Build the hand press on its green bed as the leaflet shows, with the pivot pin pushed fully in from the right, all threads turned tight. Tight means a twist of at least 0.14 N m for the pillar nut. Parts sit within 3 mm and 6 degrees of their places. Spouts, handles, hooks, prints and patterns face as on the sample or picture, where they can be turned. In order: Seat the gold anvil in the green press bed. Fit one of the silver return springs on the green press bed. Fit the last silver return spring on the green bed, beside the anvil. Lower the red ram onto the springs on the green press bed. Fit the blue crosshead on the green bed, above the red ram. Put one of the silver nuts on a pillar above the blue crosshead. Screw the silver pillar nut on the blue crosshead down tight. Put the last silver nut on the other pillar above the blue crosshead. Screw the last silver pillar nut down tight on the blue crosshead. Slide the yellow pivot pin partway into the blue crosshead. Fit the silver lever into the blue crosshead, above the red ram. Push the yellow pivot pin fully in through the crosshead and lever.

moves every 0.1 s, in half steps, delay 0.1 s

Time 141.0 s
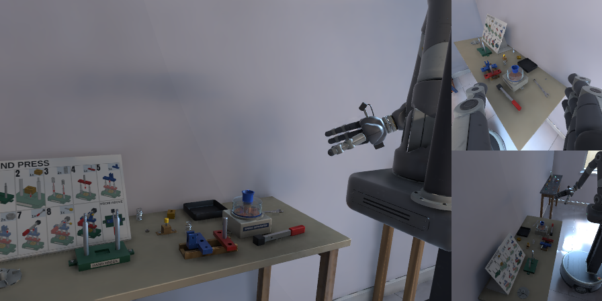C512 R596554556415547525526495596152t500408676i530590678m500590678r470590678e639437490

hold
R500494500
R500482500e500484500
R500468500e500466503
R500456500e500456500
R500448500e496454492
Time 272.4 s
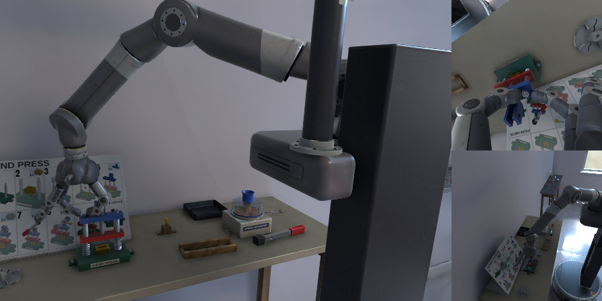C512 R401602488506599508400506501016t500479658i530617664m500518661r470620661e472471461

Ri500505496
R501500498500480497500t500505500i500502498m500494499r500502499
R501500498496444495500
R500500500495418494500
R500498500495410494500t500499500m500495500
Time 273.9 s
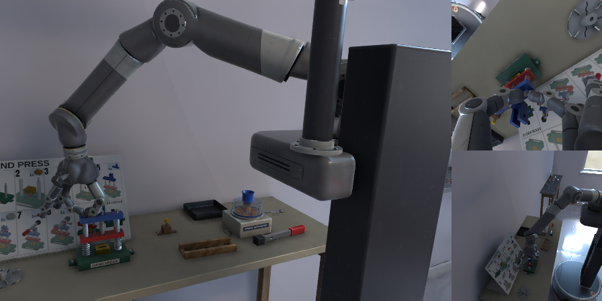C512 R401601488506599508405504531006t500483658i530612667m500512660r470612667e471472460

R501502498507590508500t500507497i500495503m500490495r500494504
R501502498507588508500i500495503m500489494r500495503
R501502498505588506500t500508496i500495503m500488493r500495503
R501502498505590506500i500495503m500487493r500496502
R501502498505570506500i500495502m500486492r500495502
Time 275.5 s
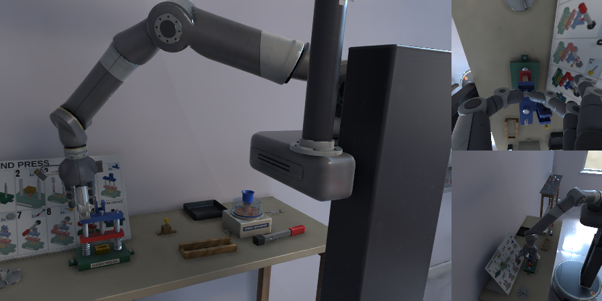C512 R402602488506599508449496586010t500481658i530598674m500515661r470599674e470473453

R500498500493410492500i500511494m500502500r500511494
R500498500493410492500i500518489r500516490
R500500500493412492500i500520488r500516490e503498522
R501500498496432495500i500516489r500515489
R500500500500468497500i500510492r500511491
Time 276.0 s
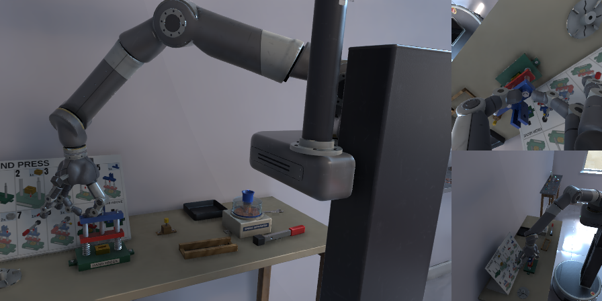C512 R401602488506599508401505510016t500480657i530617664m500518661r470614665e472471461

Rr500508493
Ri500502498
Rr500503498
R501500498498480499500t500505500m500494499
R501500498496442495500
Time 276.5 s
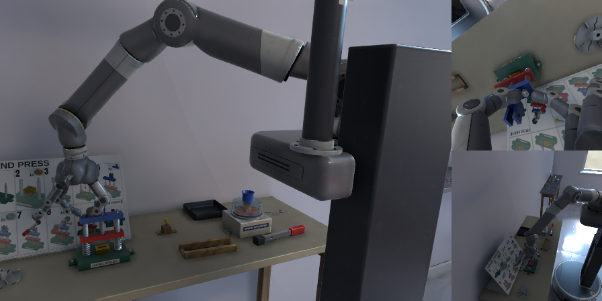C512 R401602488506599509400506502016t500479658i530621660m500518661r470624657e472471461

R502500501493418492500
R500498500493412492500t500499500m500495500
R498500499496430495500t500500499m500498499
R498500499500466497500t500502499i500501499m500496498r500497502
R500500500502514501500i500499501r500496504
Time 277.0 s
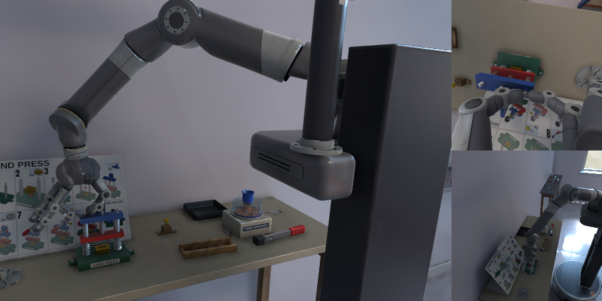C512 R402602487506599508421510440007t500482658i530622660m500512660r470625657e473471467

R500500500504558505500t500504499i500498501m500497499r500496504
R500500500504584508500t500504498i500498501m500496498r500493506
R500500500504590508500t500505498i500498502m500495498r500495504
R500502500505590506500i500493505m500493497r500496503
R500502500507590508500t500506497i500492506
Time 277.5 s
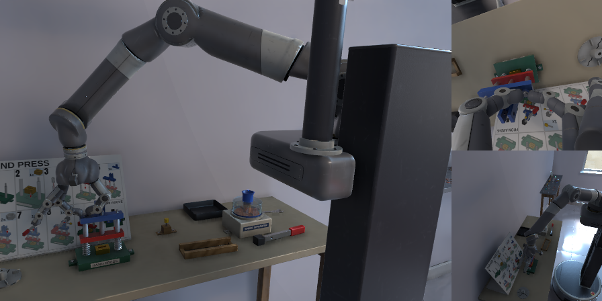C512 R401602488506599508401507487006t500483658i530619662m500512659r470616665e472471463

R500502500507590508500i500494505m500492496r500501499
R502502501507590508500i500494504m500491495r500501499
R502502501506590509500t500507497m500490495r500501499
R503502500506590509500t500507496i500499501m500489494r500501499
R503502500505588506500t500508496i500497502m500488493e495510464
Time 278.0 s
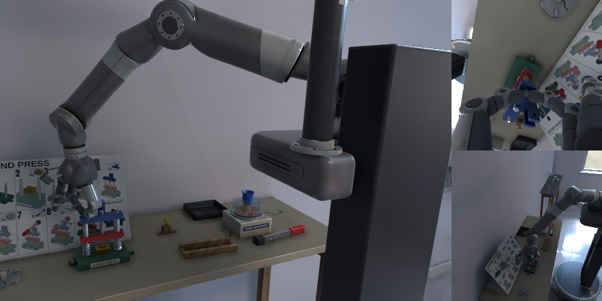C512 R401602488506599508427499568006t500483658i530609669m500512660r470610669e471472455

R503502500505590506500i500496502m500487492r500502499
R501502498505570506500t500508496i500498501m500486492r500502499
R503502500503532502500i500497501m500485491r500501499
Ri500495503
R501502498
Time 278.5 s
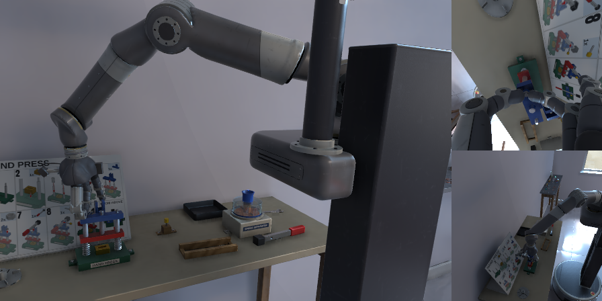C512 R402601488506599508485493599005t500484658i530606671m500513661r470609670e470474448

Ri500494503r500502499
Rt500504498i500499500m500492496r500502499
Rt500499500i500503498m500499500r500502499
R501502498498478499500t500498500m500501500
R501502498496440495500t500497500m500503500
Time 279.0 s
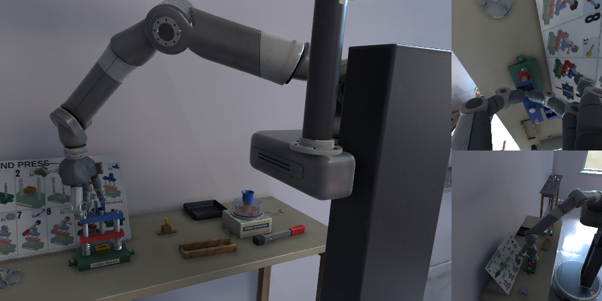C512 R402601488506599508485493599006t500484658i530600674m500513661r470606671e469474448

R500502497495416494500t500495500m500505500
R498502499493410492500t500497500
R500500500494410491500m500503500
R500498503496410492500i500504498m500502500r500504497
R499498502495410494500i500512492r500508494
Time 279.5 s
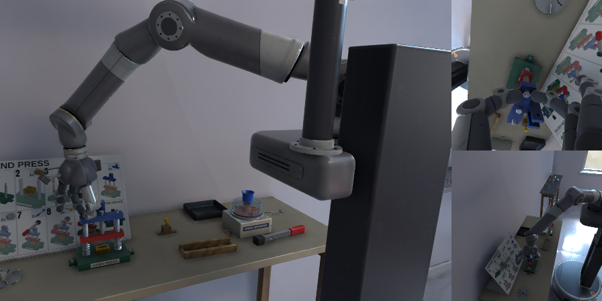C512 R401602488506599508422500563014t500480658i530603672m500517661r470606672e471472455

R500500500493410492500i500516489r500515489
R500500500495432494500i500515489
R500500500498468496500i500511492r500510492
Ri500506495r500505496
Ri500503497m500499499r500505496
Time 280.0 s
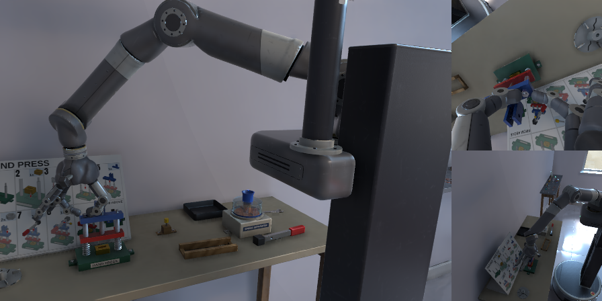C512 R401602488506599508400506502016t500479658i530621660m500519661r470618663e472472462

Rr500509492
R502500501498480499500t500505501m500495500r500506494
R503500500495444496500t500505500m500495500
R501500498495418494500m500495500
R500500500495410494500t500499500m500495500
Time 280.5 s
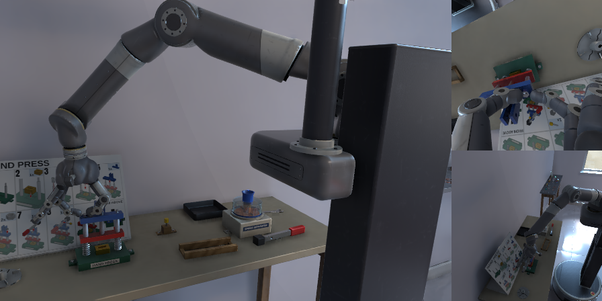C512 R402602488506599508402508481010t500482658i530620661m500515660r470621661e472471464

R498500499496430495500m500498500
R498500499498468496500t500502498i500503497m500496497r500504496
R498500499500514500500i500501499r500502498
R500500500504558505500t500504499m500496498r500501499
R500500500507584508500t500504499i500500499r500501499
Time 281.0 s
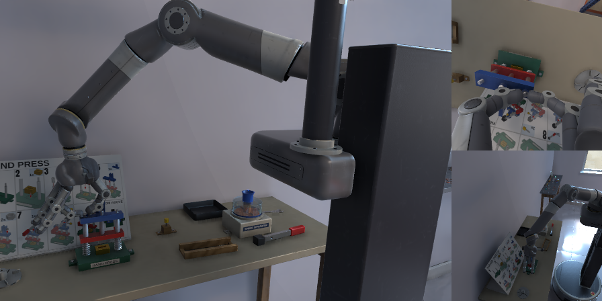C512 R401602487507599508419510442006t500482658i530619662m500511659r470618663e473471468

R500500500507590508500i500499500m500495498r500501499e493502465
R500500500504590508500t500505498m500494497r500501499
R500500500504590508500i500501499m500493497r500501500
R502502501507590508500t500506497i500502498m500492496r500501500
R500502500507588508500
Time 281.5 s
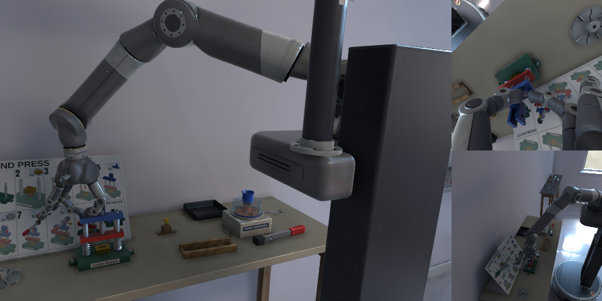C512 R401602488506599508403504522006t500483658i530612667m500512660r470614666e471472460

R502502501507588508500t500506497i500502498m500490495r500498501
R503502500507590508500
R503502500507590508500t500507497i500503498m500488494r500498502
R503502500505590506500
R501502498504568505500t500507496i500502498m500486492r500501499
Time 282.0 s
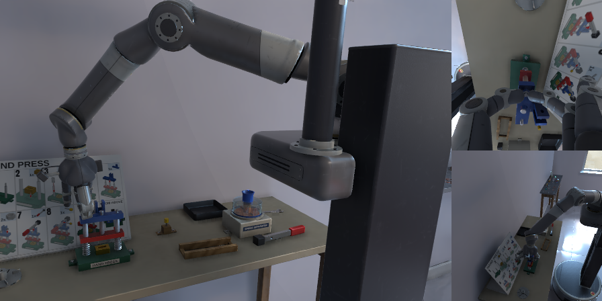C512 R402602488506599509462495592006t500484658i530609670m500512660r470610669e470474451

R501502498502532504500
Rt500508496i500499501m500485491r500496502
Ri500501499r500494503
Rr500493504
Rt500504498i500501499m500492496r500499501
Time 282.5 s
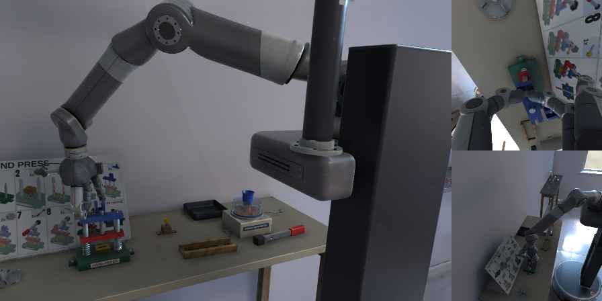C512 R402602488506599508484493599005t500484658i530606672m500513660r470607670e470474449

Rt500499500i500501499m500499500r500504498
R501502498500478497500t500498500m500501500
R501502498496442495500t500497500m500503500
R500502497493416492500t500495500i500505497m500504500e502496521
R498502499494408491500t500497500i500507496m500504500r500502499
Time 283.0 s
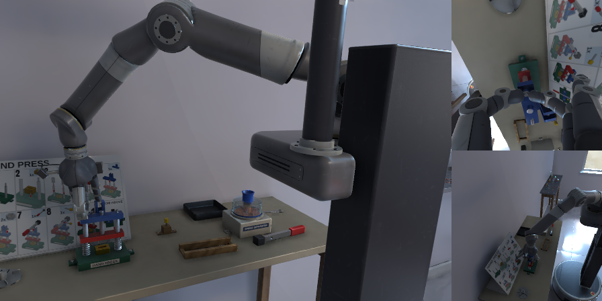C512 R402602488506599508465494593008t500483658i530600675m500514660r470608670e470473451

R500500500496408492500m500504500
R500498503495410494500i500509494r500504497
R500498503493412492500i500512491m500501500r500507494
R500500500493412492500i500509493r500508494
R498500499496432495500i500515488r500511491
